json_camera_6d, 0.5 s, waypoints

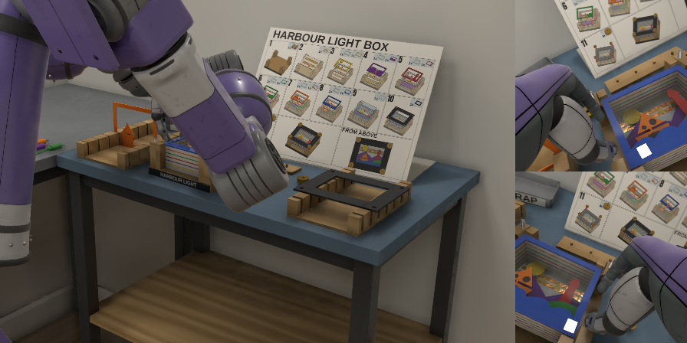R -55 -41 1403, -22 85 48, 59 -27 76, 18, tips 15 23 125, 15 69 126, 6 43 74, -10 40 66. L -176 -78 1492, 19 96 19, -63 27 -72, 17, tips 15 -24 124, 15 -70 125, 6 -43 74, -10 -40 66. Base. Camera 503, 2 -94 -34
{"right": {"position": [-0.055, -0.041, 1.403], "rotation": [-0.779, -0.450, 0.436, 0.586, -0.275, 0.763], "gripper": 0.018, "thumb": [0.015, 0.023, 0.125], "index": [0.015, 0.069, 0.126], "middle": [0.006, 0.043, 0.074], "ring": [-0.010, 0.040, 0.066]}, "left": {"position": [-0.176, -0.078, 1.492], "rotation": [0.749, -0.015, -0.662, -0.634, 0.272, -0.723], "gripper": 0.017, "thumb": [0.015, -0.024, 0.124], "index": [0.015, -0.070, 0.125], "middle": [0.006, -0.043, 0.074], "ring": [-0.010, -0.040, 0.066]}, "base": [0.000, 0.000, 0.000]}

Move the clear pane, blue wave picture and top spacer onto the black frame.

{"right": {"position": [-0.061, -0.048, 1.406], "rotation": [-0.779, -0.451, 0.435, 0.585, -0.275, 0.763], "gripper": 0.018, "thumb": [0.015, 0.023, 0.125], "index": [0.014, 0.070, 0.125], "middle": [0.006, 0.043, 0.074], "ring": [-0.010, 0.040, 0.067]}, "left": {"position": [-0.168, -0.082, 1.486], "rotation": [0.749, -0.015, -0.662, -0.634, 0.273, -0.724], "gripper": 0.017, "thumb": [0.015, -0.025, 0.124], "index": [0.015, -0.069, 0.125], "middle": [0.006, -0.043, 0.075], "ring": [-0.010, -0.040, 0.065]}, "base": [0.000, 0.000, 0.000]}
